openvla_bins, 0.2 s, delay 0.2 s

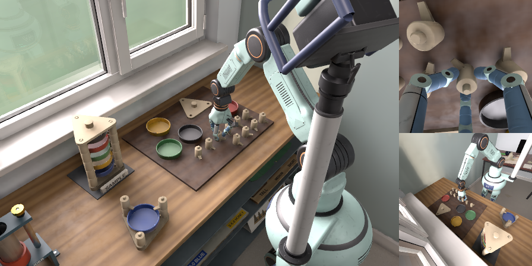R 85 5 1500, -2 74 67, -99 9 -13, 27, tips 0 -20 147, 20 12 147, -19 11 147. Base. Camera 1041, 2 -75 -66

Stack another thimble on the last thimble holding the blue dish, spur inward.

128 128 128 128 128 128 15 128 139 121 114 120 119 141 120 118 128 128 128
